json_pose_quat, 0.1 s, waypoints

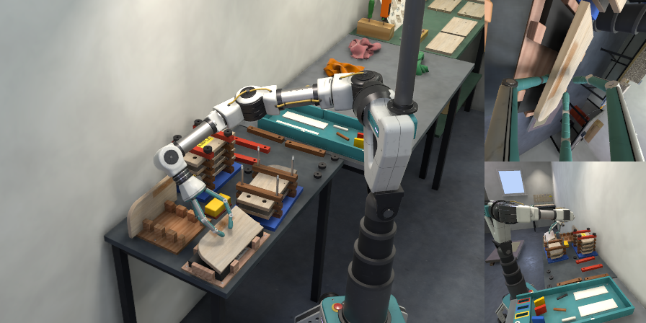R 527 26 92, -55 41 -73, -51 52 68, 42, tips 0 -34 199, 20 13 199, -20 13 199. Base. Camera 626 1570 1437, -8 -82 -57, -99 10 0
{"arm": {"position": [0.527, 0.026, 0.092], "rotation": [0.183, 0.370, -0.853, -0.319], "gripper": 0.042, "thumb": [0.000, -0.034, 0.199], "index": [0.020, 0.013, 0.199], "middle": [-0.020, 0.013, 0.199]}, "base": [0.000, 0.000, 0.000]}

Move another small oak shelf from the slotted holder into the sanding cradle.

{"arm": {"position": [0.527, 0.026, 0.087], "rotation": [0.182, 0.370, -0.853, -0.319], "gripper": 0.051, "thumb": [0.000, -0.039, 0.199], "index": [0.026, 0.015, 0.199], "middle": [-0.025, 0.015, 0.199]}, "base": [0.000, -0.001, 0.000]}
